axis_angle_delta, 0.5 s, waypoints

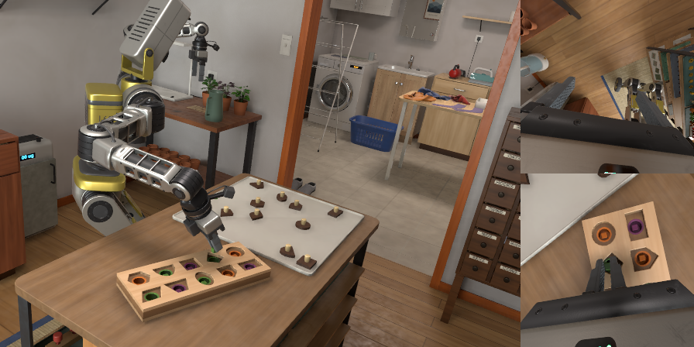R 151 -662 74, 45 12 -88, 25 -97 0, 12. L 377 437 289, 0 0 -100, 0 -100 0, 110. Base. Camera -205 -1641 690, 39 84 -36, 92 -37 13

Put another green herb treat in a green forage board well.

right position: 0.0 -0.1 -0.4; rotation: -0.06 -0.40 0.91 0.3; gripper: 0.0
left position: 0.0 0.0 0.0
base: 0.0 0.0 0.0
